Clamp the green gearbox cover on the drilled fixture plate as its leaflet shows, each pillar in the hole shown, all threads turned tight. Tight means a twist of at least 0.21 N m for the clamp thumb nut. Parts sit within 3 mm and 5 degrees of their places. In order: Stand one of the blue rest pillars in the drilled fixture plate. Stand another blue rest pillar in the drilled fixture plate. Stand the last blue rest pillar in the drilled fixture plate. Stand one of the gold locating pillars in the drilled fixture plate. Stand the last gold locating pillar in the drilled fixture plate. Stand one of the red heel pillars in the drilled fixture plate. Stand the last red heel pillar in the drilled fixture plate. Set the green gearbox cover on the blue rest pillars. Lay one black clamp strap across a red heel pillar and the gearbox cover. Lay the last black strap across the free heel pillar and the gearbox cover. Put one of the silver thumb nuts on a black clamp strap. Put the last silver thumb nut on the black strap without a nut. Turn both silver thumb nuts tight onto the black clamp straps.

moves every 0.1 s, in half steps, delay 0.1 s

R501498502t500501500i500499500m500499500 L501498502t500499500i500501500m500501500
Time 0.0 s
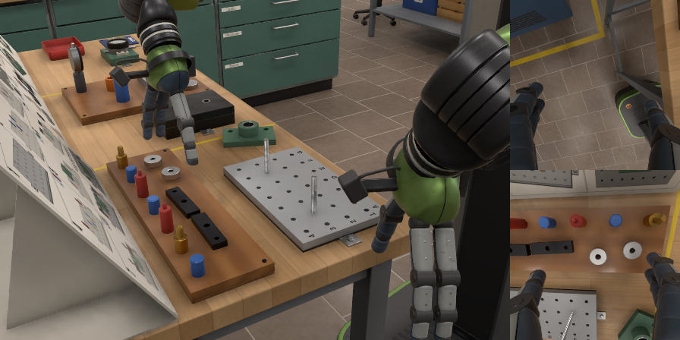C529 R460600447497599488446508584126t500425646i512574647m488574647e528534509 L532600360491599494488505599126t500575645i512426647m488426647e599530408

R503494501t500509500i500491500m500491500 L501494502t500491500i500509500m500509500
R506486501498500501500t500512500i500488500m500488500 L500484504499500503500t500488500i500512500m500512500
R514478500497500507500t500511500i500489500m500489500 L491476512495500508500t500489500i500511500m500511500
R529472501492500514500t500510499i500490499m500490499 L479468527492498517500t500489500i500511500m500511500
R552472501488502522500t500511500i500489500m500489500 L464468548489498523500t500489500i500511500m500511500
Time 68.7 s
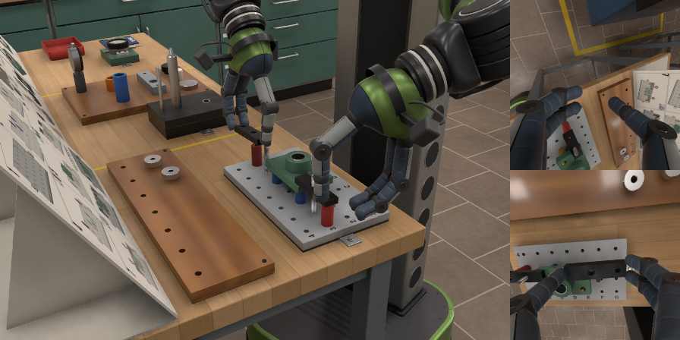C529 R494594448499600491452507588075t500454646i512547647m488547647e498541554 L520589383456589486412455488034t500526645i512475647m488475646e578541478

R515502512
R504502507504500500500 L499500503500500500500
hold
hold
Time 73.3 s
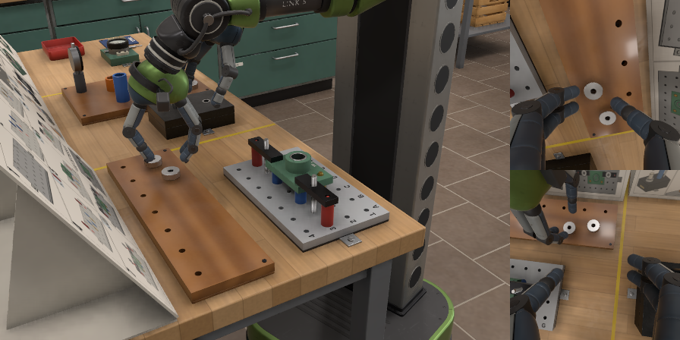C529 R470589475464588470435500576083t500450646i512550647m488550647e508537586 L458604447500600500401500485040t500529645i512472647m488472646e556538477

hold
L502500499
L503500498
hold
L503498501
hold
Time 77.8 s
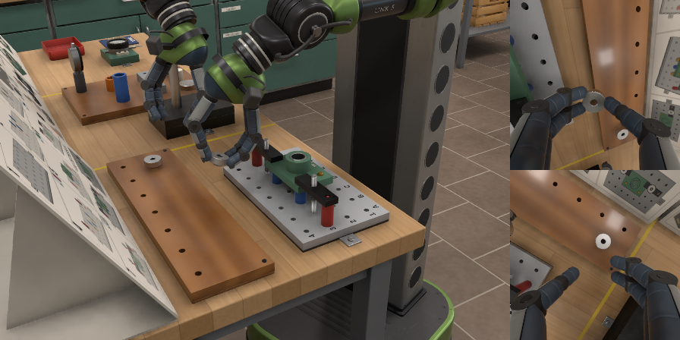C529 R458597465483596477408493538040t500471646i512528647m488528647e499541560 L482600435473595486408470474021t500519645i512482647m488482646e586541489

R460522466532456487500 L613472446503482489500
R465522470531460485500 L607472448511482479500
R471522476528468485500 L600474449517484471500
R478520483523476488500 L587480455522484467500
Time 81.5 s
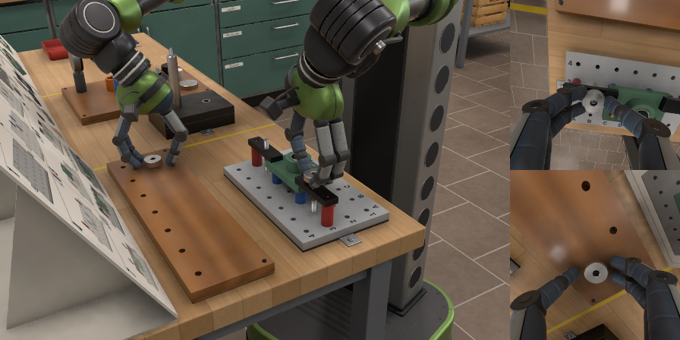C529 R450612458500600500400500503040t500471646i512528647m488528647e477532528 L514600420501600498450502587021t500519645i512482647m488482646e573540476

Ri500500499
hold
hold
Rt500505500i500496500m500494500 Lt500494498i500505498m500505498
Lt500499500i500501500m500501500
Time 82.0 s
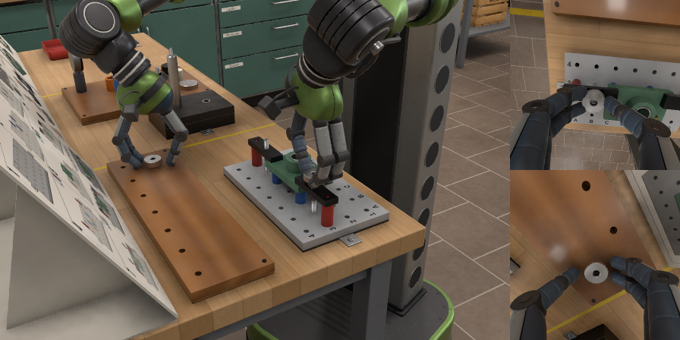C529 R450612458500600500400500503040t500471646i512528646m488528647e477532528 L514600420501600498453502588021t500519645i512482646m488482646e573540476

Rt500505500m500494500 Lt500501500i500499500m500498500
Rt500505500i500496501m500494500 Lt500503500i500497500m500497500
Rt500505500i500496501m500494500 Lt500504500i500496500m500496500
Rt500505500i500495500m500494500 L501500502t500508500i500492500m500492500
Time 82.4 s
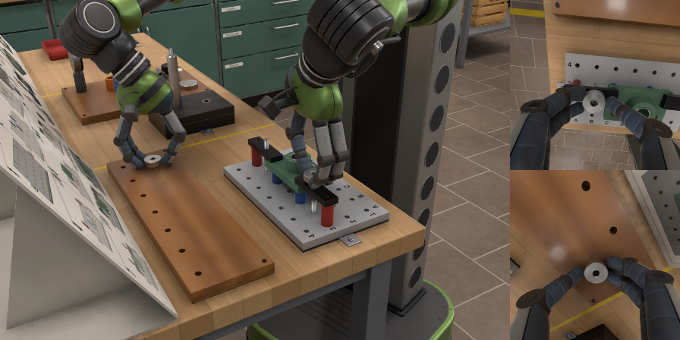C529 R450612458500600500400500503027t500477646i512523647m488521647e477532528 L514600419501600498453502588026t500522645i512480647m488479646e572540475

Rt500501500i500494500m500499500 Lt500507500i500492500
Ri500494499m500499499
Rt500502499i500499499m500497499 Lm500497500
Rt500508498i500497499m500493498
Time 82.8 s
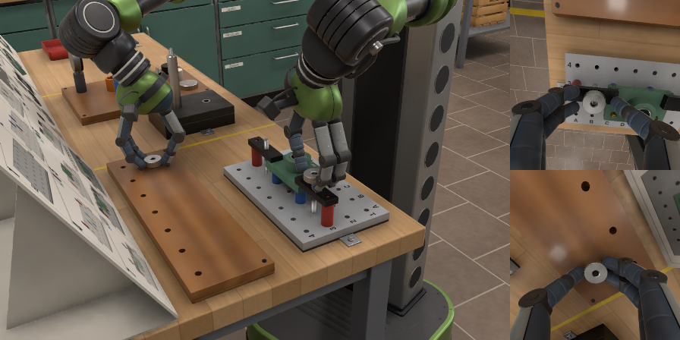C529 R450612458500600500400500503024t500478646i512518647m488520647e477532528 L514600419501600498453502588041t500529645i512472647m488472646e572540475

Rt500512496i500493498m500490497
Rt500515495i500490497m500488496
L501498502500490500500
Rt500513495m500488496 L501498502500474500500
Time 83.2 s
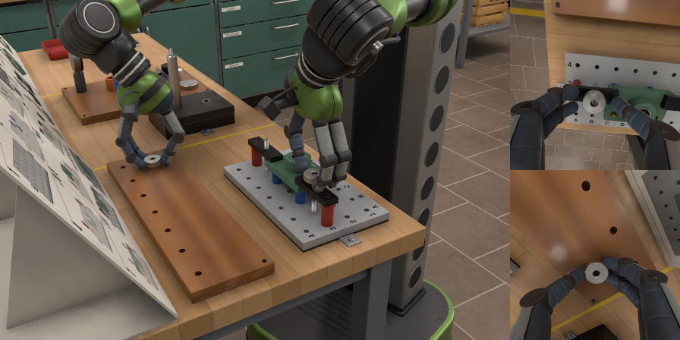C529 R450613458500600500400500503021t500481645i512518647m488519647e477532528 L514600419501600498452502588042t500530645i512471647m488471646e573540475

R501496502 L501498502500450500500
R501490502i500490496 L501500502500426500500
R504482502 L501500502500408500500
R508470502497500502500 L501500502498398501500
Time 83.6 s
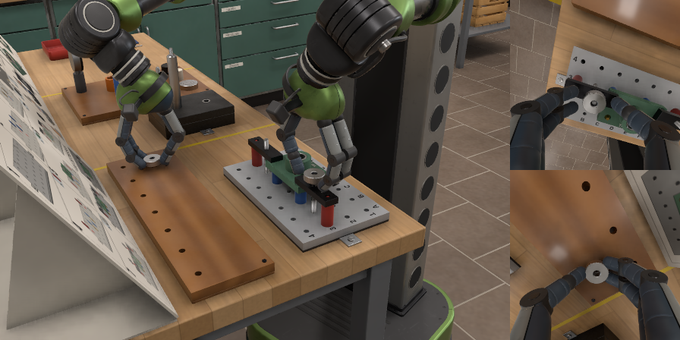C529 R450612458500600500400500503021t500481645i512518647m488519647e477532528 L514600419502600499428502569042t500530645i512471647m488471646e575541478

R522464501492498505500 L503498501498396501500
R538462497482494509500 L501498502498396501500
R561462495475490509500 L501498502498396501500
R580464493470486509500 L501498502498396501500
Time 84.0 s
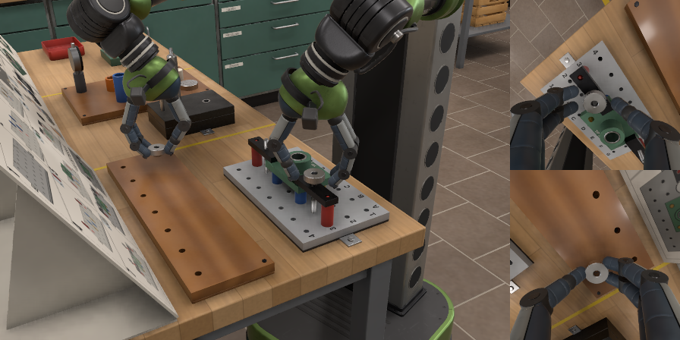C529 R454606457497600494400497501021t500481645i512518646m488519647e481535532 L514600419503600500401503515042t500530645i512471647m488471646e580541486

R597466489472484508500 L501498502498406501500
R609466486478482507500 L500498500498422501500
R617466484488480503500 L498498501498446501500
R619466483499480498500 L498498501498470501500
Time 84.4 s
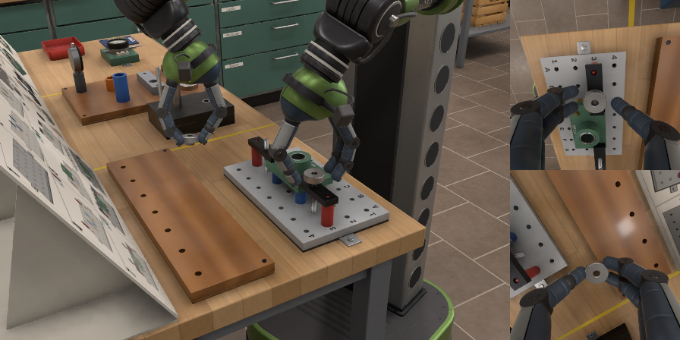C529 R470600455493597479401492492021t500481645i512518646m488519647e490539543 L515600419503600501407503463042t500530645i512471647m488471646e584541491

R614468483511480495500
R609468482524482492500
R594474481529484494500
R576484486532488494500
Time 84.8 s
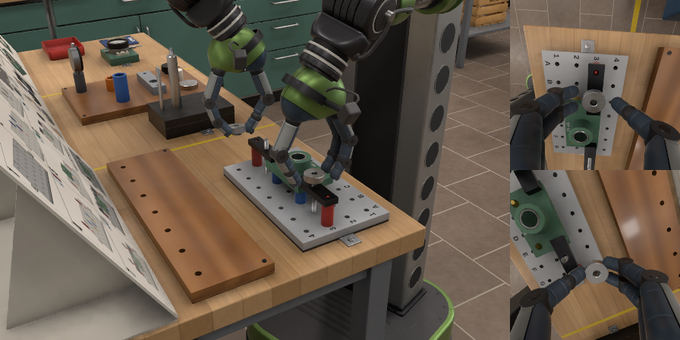C529 R489595452498599485402495481021t500481645i512518646m488519647e494539542 L514600419502600501411502455042t500530645i512471647m488471646e585541492

R553494491527492498500
R533500496518496498500
R516504499509498499500
R508502502503498498500
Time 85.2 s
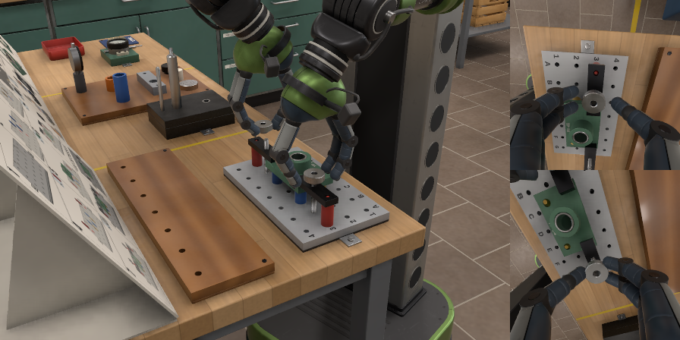C529 R498594450499600500403499476021t500481645i512518646m488519647e494536532 L514600419502600501411502455042t500530645i512471647m488471646e585541492

hold
hold
hold
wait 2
R498498501
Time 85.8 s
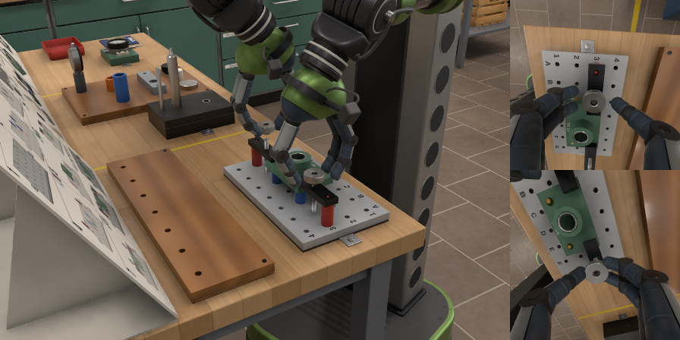C529 R499595450500600501403500475021t500481645i512518646m488519647e494536531 L514600419502600501411502455042t500530645i512471647m488471646e585541492

hold
L500500504
R499500503
hold
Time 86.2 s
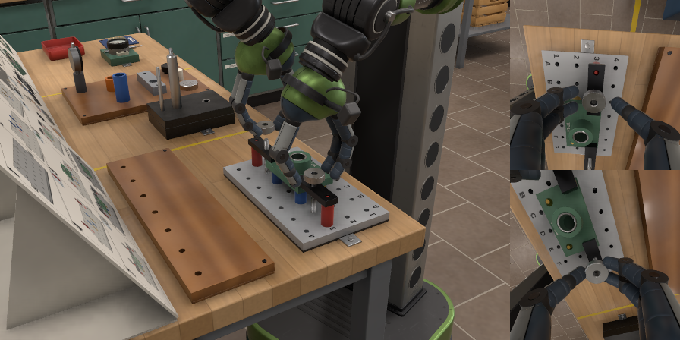C529 R498595450500600501403500475021t500481645i512518646m488519647e494536531 L514600419502600501411502455042t500530645i512471647m488471646e585541492

L501498502
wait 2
R502500503499500503500
R502504503
R502510503500500504500t500511496m500487496
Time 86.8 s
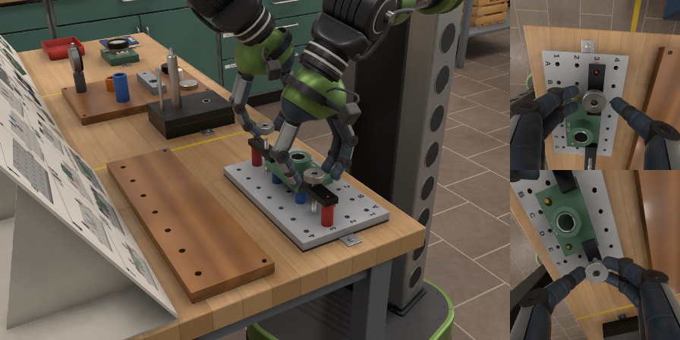C529 R498595450499600500403499475021t500481645i512518646m488519647e494536531 L514600419502600501411502455042t500530645i512471647m488471646e585541492

R502516503
R501522502
R501522502501500502500
R501518502
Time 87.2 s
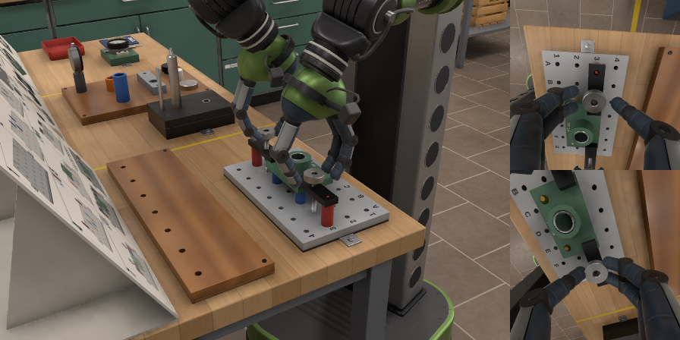C529 R499598450498600501403498475021t500481645i512518646m488519647e495536531 L514600419502600501411502455042t500530645i512471647m488471646e585541492

R501512502498502501500
R501506502498514501500
R501502502500528500500
R501500502500550500500
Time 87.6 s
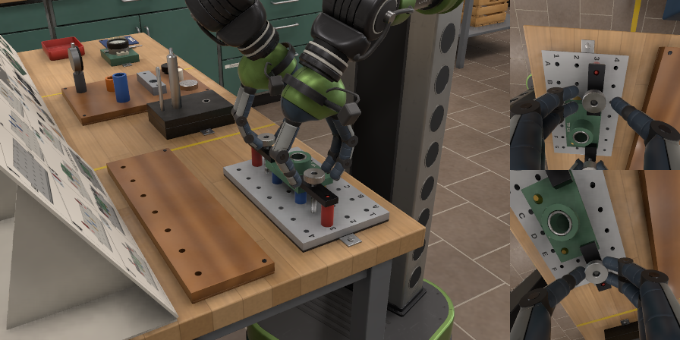C529 R499600450497600501402497479021t500481645i512518646m488519647e495536531 L514600419502600501411502455042t500530645i512471647m488471646e585541492

R500500500500566500500
R500498500498578501500
R498498501497580499500
R498498501497582499500
